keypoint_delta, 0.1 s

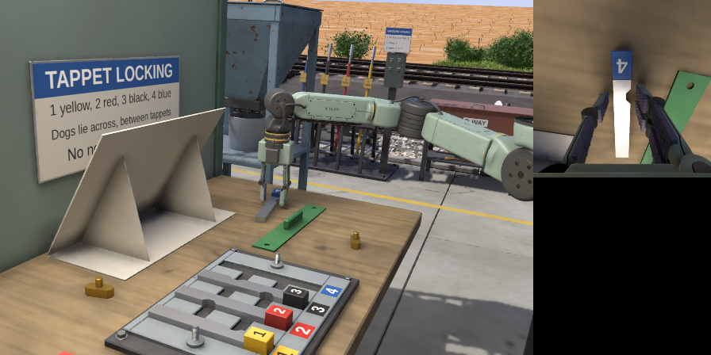R 41 423 1294, 0 100 0, 97 0 -25, 42. Base. Camera 453, 2 28 96, 100 -5 0

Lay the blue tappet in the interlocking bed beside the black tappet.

R500502500 B500500500
